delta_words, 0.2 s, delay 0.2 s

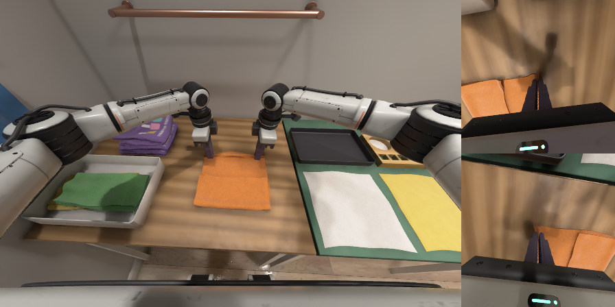R 109 485 396, -6 100 1, -5 1 -100, 4. L -83 485 404, 6 100 0, 5 -1 100, 4. Base. Head 0 50. Camera 1281, 0 76 64, 100 0 0

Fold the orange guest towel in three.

R up 7 near 8 tipaway 1 close 4 L left 1 up 7 near 8 tipaway 1 close 4 B500500500
